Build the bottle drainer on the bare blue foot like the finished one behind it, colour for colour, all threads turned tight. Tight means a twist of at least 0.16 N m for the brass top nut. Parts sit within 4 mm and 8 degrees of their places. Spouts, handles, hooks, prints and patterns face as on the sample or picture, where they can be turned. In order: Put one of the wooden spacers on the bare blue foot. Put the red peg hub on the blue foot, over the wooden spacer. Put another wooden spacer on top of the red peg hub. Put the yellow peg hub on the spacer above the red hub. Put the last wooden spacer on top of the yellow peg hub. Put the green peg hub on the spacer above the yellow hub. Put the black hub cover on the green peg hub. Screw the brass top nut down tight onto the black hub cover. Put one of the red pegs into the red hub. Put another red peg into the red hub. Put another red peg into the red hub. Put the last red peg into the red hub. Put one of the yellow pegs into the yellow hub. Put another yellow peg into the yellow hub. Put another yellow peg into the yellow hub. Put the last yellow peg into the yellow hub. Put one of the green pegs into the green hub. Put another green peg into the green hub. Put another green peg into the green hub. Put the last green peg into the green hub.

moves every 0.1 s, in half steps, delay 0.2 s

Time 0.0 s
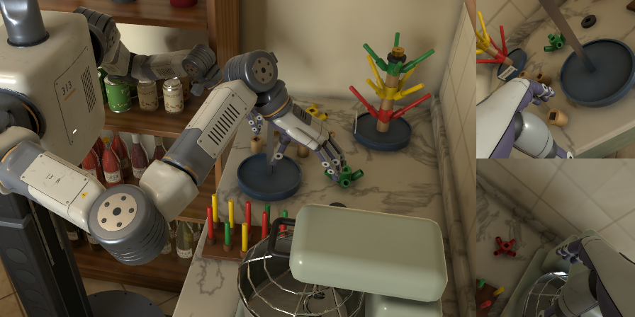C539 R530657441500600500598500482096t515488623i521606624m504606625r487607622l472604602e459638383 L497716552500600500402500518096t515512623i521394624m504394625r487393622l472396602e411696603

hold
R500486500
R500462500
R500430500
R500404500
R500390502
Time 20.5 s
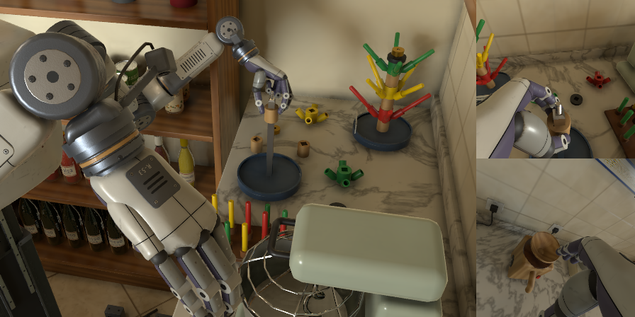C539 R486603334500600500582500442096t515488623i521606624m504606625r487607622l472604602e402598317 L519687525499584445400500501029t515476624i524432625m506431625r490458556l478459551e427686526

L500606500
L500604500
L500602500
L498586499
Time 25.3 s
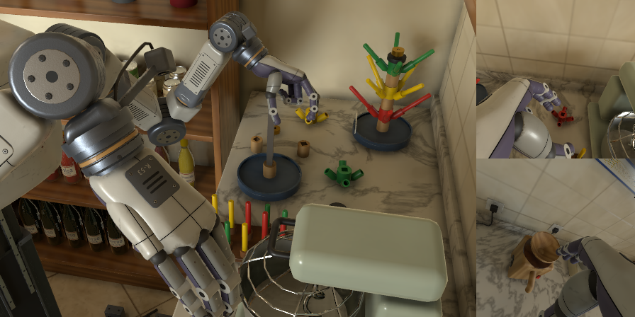C539 R486603334500600500582500442096t515488623i521606624m504606625r487607622l472604602e402598317 L529654475513577437402500479059t515490625i524417626m506416625r490460566l479461560e452685515

L582556484491502501500e509500489
L589570482491502501500e512500487
L592584481492500499500e513502484
L590600480e514504482
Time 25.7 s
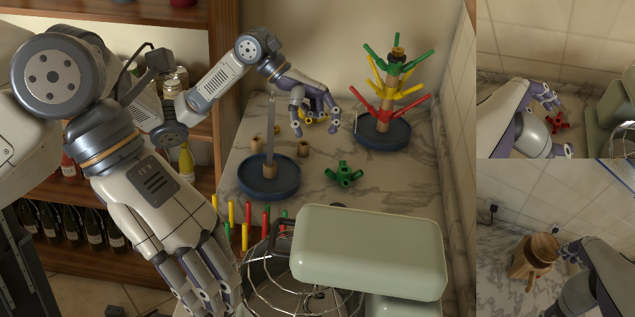C539 R486603334500600500582500442096t515488623i521606624m504606625r487607622l472604602e402598317 L544664472511573433402498481059t515490625i524417626m506416625r490460566l479461560e455685513

L586612481498496499500e515502480
L578618484503494499500e515500480
L565620488504494500500e514500482
L551616491507494499500e511502483
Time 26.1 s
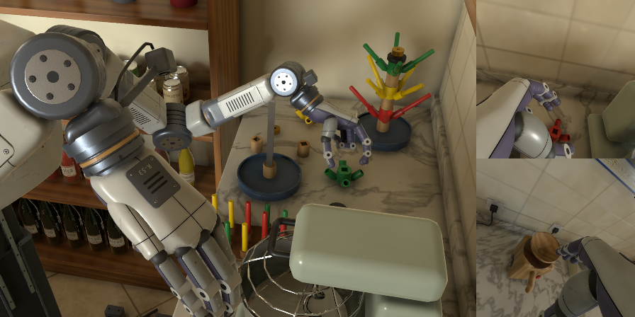C539 R486603334500600500582500442096t515488623i521606624m504606625r487607622l472604602e402598317 L562684468511571430402497481059t515490625i524417626m506416625r490460566l479461560e458685509

L540606497510494497500e510502485
L530592499510494497500e507500488
L521574502507496499500e506500490
L512552503507498499500e505500493
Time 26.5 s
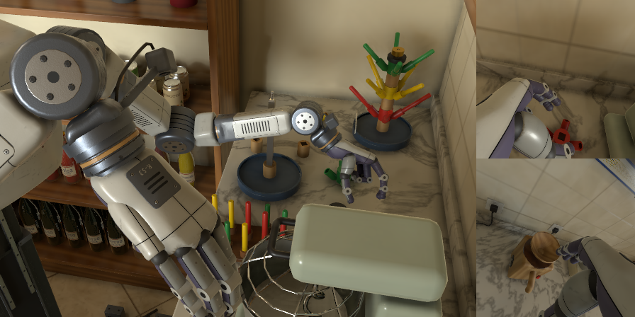C539 R486603334500600500582500442096t515488623i521606624m504606625r487607622l472604602e402598317 L572707466514574435403498477059t515490625i524417626m506416625r490460566l479461560e461685506

L506530502
hold
hold
L500502500
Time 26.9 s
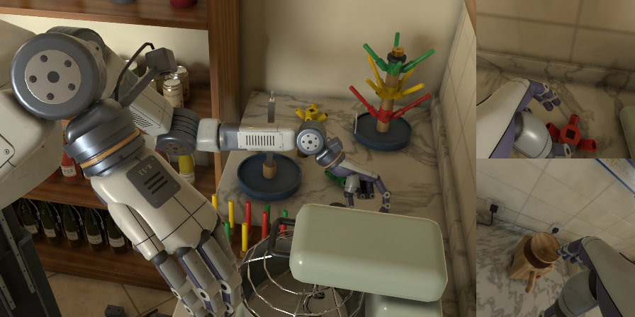C539 R486603334500600500582500442096t515488623i521606624m504606625r487607622l472604602e402598317 L574717467515577438403500476059t515490625i524417626m506416625r490460566l479461560e462685505

L500516500
L500528500500498500500
L498536499
L498534499
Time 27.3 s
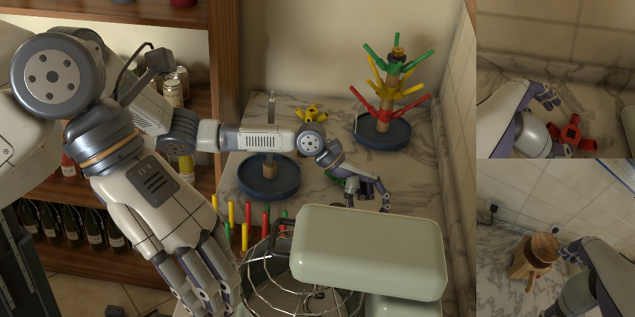C539 R486603334500600500582500442096t515488623i521606624m504606625r487607622l472604602e402598317 L574719467515577438403500476059t515490625i524417626m506416625r490460566l479461560e461685504

L499522502
hold
hold
L500500500
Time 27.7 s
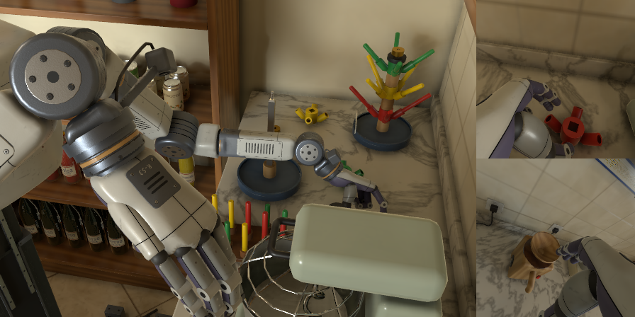C539 R486603334500600500582500442096t515488623i521606624m504606625r487607622l472604602e402598317 L574724467516576438403500475059t515490625i524417626m506416625r490460566l479461560e461686503

L502504496t500495500i500505500m500505500
L504518484
L507532473i500505500m500505500
L506538468t500499500i500501500m500501500
L506536470t500493499i500503499m500503499r500500498l500499499
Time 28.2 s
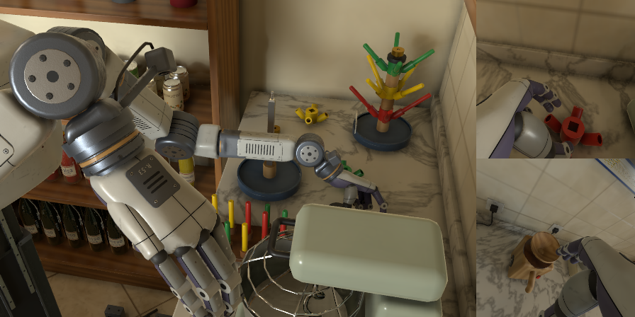C539 R486603334500600500582500442096t515488623i521606624m504606625r487607622l472604602e402598317 L575726465516577438403500475050t515486625i524421626m506421625r490460566l479461560e462686501

L506522481t500498500i500502500m500502500r500500499
L502512490t500493499i500505499m500505499r500500498l500500498
Lt499502500i500499500m500499500r500500501l500500501
hold
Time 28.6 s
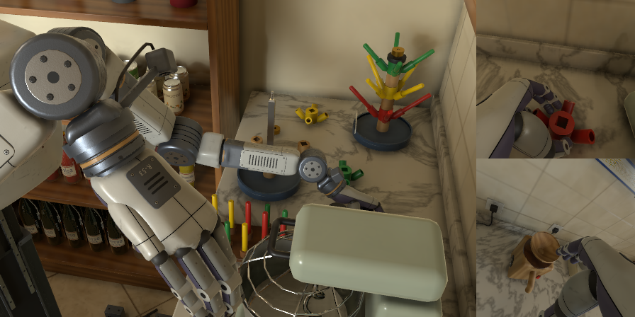C539 R486603334500600500582500442096t515488623i521606624m504606625r487607622l472604602e402598317 L576733460516577438403500475043t516482624i524424625m506423625r490459565l479460559e464687497

Ll500500501
hold
Lt500495500i500504500m500504500
hold
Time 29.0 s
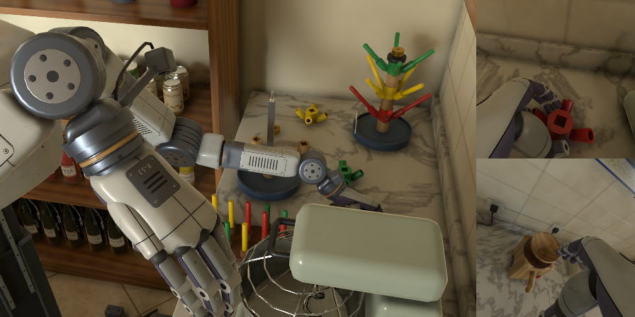C539 R486603334500600500582500442096t515488623i521606624m504606625r487607622l472604602e402598317 L576733460516577438403500475046t515483624i524423625m506422625r490460566l479461560e463687497

L500500500i500504500m500504500
Lt500496500i500504500m500504500
Lt500496500i500504500m500504500
Lt500501500i500499500m500501500
Lt501494499i499501500m500501500r500500499l500500499
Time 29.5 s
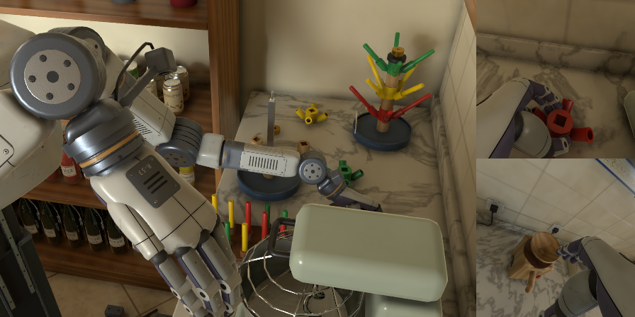C539 R486603334500600500582500442096t515488623i521606624m504606625r487607622l472604602e402598317 L576733460516577438403500475036t515479625i524428625m506428625r490460566l479461560e463687497

Lt501487497i499505499m500504499r500500497l500500497
L500496500t501482496i499508499m500507498l501500497
L500478500r500500497
L498454504i499509498m499509497r500500497l501499498
L487430516500498500500i499510498l501500498
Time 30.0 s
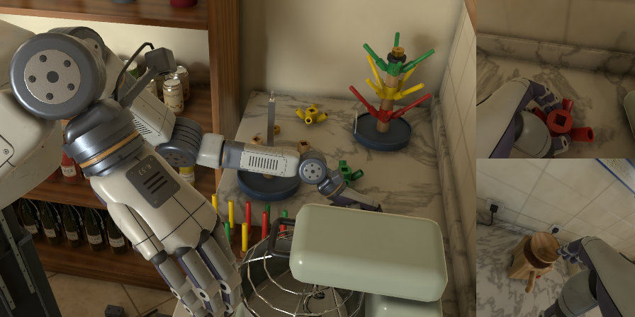C539 R486603334500600500582500442096t515488623i521606624m504606625r487607622l472604602e402598317 L576732460516577438403500475034t515477624i524427625m507428625r490460563l479461557e463687497

L472414532500496500500r500500497l500500498
L457410547500494500500t502484496i499509498m500508498l500500498
L450412555500494500500r499500497l500500498
L446418558500494500500
